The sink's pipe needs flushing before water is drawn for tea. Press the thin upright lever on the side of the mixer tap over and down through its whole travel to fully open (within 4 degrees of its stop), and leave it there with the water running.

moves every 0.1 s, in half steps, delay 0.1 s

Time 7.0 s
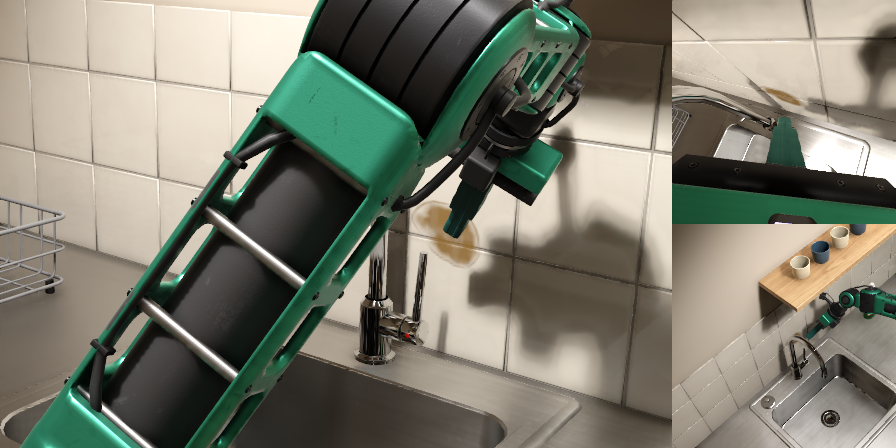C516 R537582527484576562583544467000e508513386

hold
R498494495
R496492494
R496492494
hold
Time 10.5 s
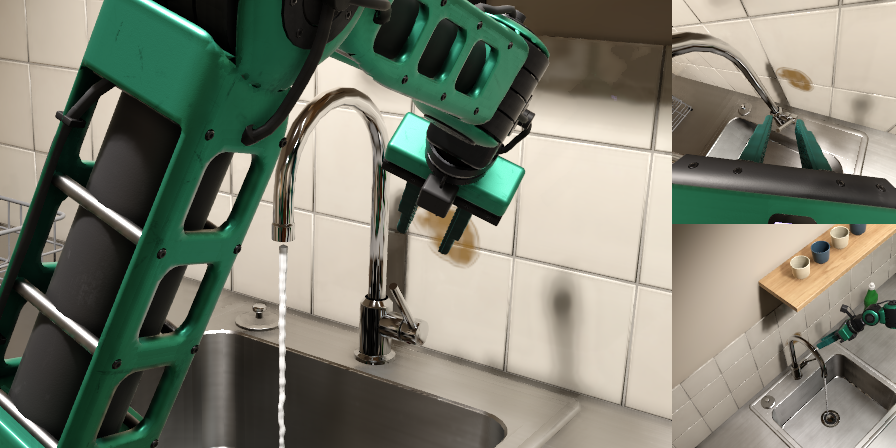C516 R527578511493567574589538474052e485501370

R505452455502500501540
R501470471502500501540
R498484486500498500536
R496492496
hold
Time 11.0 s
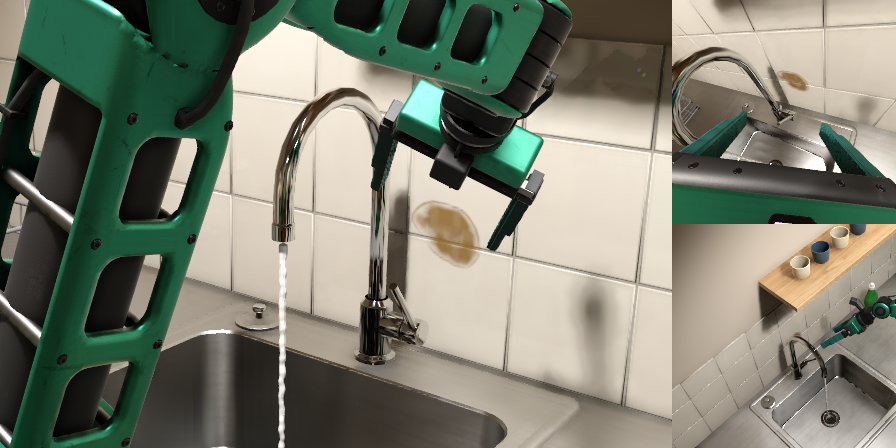C516 R529570504493567574589538474128e477499366

hold
hold
hold
hold
hold
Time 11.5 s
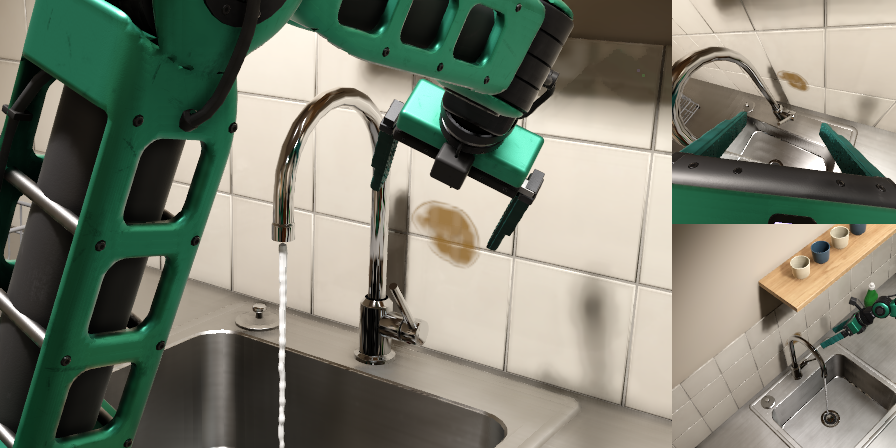C516 R528571504493567574589538474128e477499366

hold
hold
hold
hold
hold
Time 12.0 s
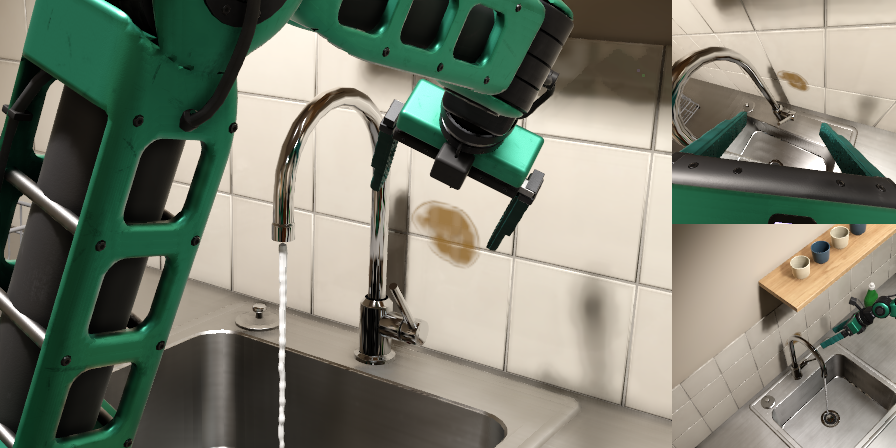C516 R528571504493567574589538474128e477499366

hold
hold
hold
hold
hold
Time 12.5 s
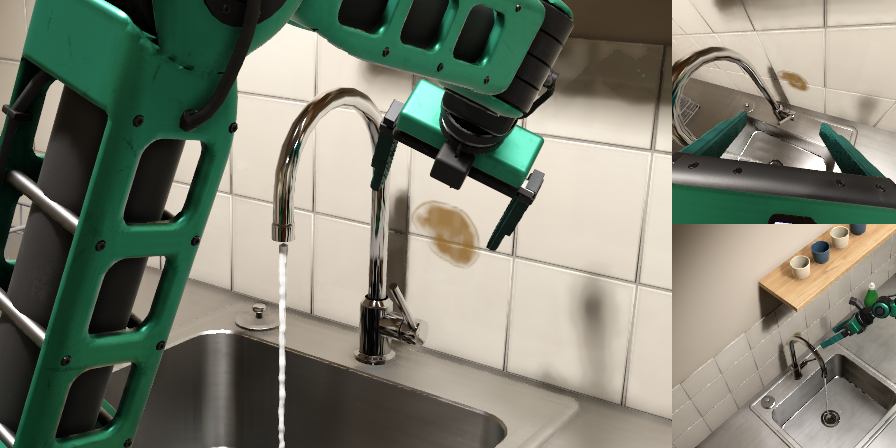C516 R528571504493567574589538474128e477499366

done
